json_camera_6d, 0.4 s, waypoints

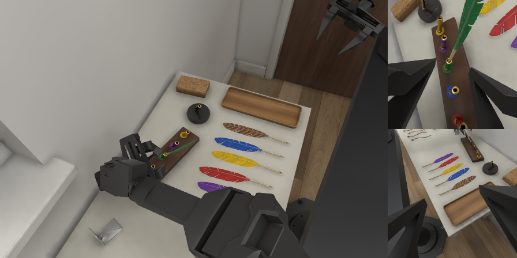R 366 -228 760, -63 76 18, -71 -65 28, 66. L -93 78 755, 36 -9 93, 38 93 -6, 42. Camera 754, -3 -58 -81
{"right": {"position": [0.366, -0.228, 0.760], "rotation": [-0.328, -0.048, -0.943, -0.708, -0.649, 0.279], "gripper": 0.066}, "left": {"position": [-0.093, 0.078, 0.755], "rotation": [0.854, -0.369, -0.366, 0.375, 0.925, -0.057], "gripper": 0.042}}

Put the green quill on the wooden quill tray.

{"right": {"position": [0.366, -0.228, 0.760], "rotation": [-0.328, -0.048, -0.943, -0.708, -0.649, 0.279], "gripper": 0.066}, "left": {"position": [-0.078, 0.091, 0.798], "rotation": [0.862, -0.352, -0.365, 0.363, 0.931, -0.041], "gripper": 0.042}}
